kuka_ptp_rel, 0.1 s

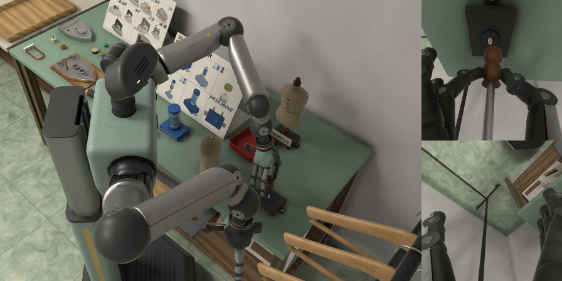R joints 3 133 14 137 -64 39 61, 345 -341 303, 0 1 -100, 0 100 1, 126, tips 0 -75 145, 23 74 147, 0 74 147, -23 74 147. L joints 110 24 -119 111 -49 -2 38, 533 25 124, 23 -24 -94, 74 68 0, 19, tips 0 19 144, 23 -78 145, 0 -17 146, -23 -78 145. Torso joints 715. Base. Camera 192 -897 1381, 8 66 -74, 100 -8 4

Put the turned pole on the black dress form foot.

L: PTP_REL {A1 -0.94, A2 -0.46, A3 -0.35, A4 -0.80, A5 0.83, A6 -0.17, A7 -1.85}
L: GRIP(4.1)
